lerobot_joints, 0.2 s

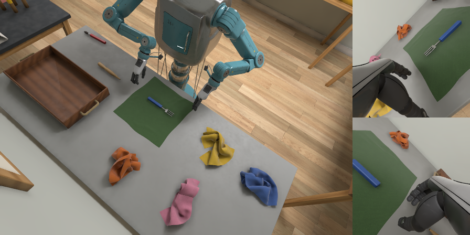R joints 61 23 -86 117 19 -93 85, 418 -28 876, 0 1 -100, 100 6 0, 40, tips 15 19 125, 21 74 126, 4 75 126. L joints -29 40 18 144 31 -74 23, 307 336 882, -4 0 -100, -100 0 4, 96, tips 15 12 123, 21 -106 124, 4 -106 125. Torso joints 326. Base. Camera 941 511 1792, -44 -21 -87, -60 79 12
{"right_j1.pos": 61.1, "right_j2.pos": 22.6, "right_j3.pos": -85.9, "right_j4.pos": 116.9, "right_j5.pos": 19.2, "right_j6.pos": -92.7, "right_j7.pos": 85.1, "right_grip.pos": 42, "right_thumb_x.pos": 14.7, "right_thumb_y.pos": 19.1, "right_thumb_z.pos": 124.7, "right_index_x.pos": 21.0, "right_index_y.pos": 74.5, "right_index_z.pos": 125.8, "right_middle_x.pos": 4.4, "right_middle_y.pos": 74.5, "right_middle_z.pos": 125.6, "left_j1.pos": -29.1, "left_j2.pos": 40.1, "left_j3.pos": 17.9, "left_j4.pos": 143.7, "left_j5.pos": 31.4, "left_j6.pos": -73.6, "left_j7.pos": 23.3, "left_grip.pos": 100, "left_thumb_x.pos": 15.1, "left_thumb_y.pos": 12.0, "left_thumb_z.pos": 123.1, "left_index_x.pos": 21.2, "left_index_y.pos": -105.6, "left_index_z.pos": 124.2, "left_middle_x.pos": 4.1, "left_middle_y.pos": -106.2, "left_middle_z.pos": 125.3, "t1.pos": 325.7, "forward.pos": 0.0, "left.pos": 0.0, "turn_left.pos": 0.0}

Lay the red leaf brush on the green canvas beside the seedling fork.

{"right_j1.pos": 60.6, "right_j2.pos": 33.5, "right_j3.pos": -85.8, "right_j4.pos": 125.3, "right_j5.pos": 19.4, "right_j6.pos": -90.4, "right_j7.pos": 83.9, "right_grip.pos": 42, "right_thumb_x.pos": 14.8, "right_thumb_y.pos": 18.9, "right_thumb_z.pos": 124.7, "right_index_x.pos": 21.0, "right_index_y.pos": 74.5, "right_index_z.pos": 125.8, "right_middle_x.pos": 4.4, "right_middle_y.pos": 74.6, "right_middle_z.pos": 125.6, "left_j1.pos": -29.1, "left_j2.pos": 40.1, "left_j3.pos": 18.0, "left_j4.pos": 143.9, "left_j5.pos": 31.4, "left_j6.pos": -73.8, "left_j7.pos": 23.4, "left_grip.pos": 100, "left_thumb_x.pos": 15.1, "left_thumb_y.pos": 12.0, "left_thumb_z.pos": 123.1, "left_index_x.pos": 21.2, "left_index_y.pos": -105.6, "left_index_z.pos": 124.2, "left_middle_x.pos": 4.1, "left_middle_y.pos": -106.2, "left_middle_z.pos": 125.3, "t1.pos": 324.8, "forward.pos": 0.0, "left.pos": 0.0, "turn_left.pos": 0.0}
